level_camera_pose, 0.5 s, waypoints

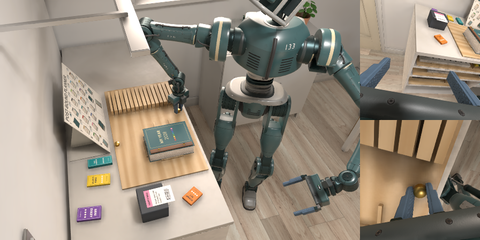R 10 1178 1217, 0 100 0, 73 0 69, 23. L 440 1051 612, -88 46 -7, -12 -7 99, 110. Base. Camera 1199, 1 72 70, 100 -2 0
R503795554500600500573500569023 L610763403412546493488493599110 B500500500

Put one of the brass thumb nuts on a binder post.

R503792549500600500570500572000
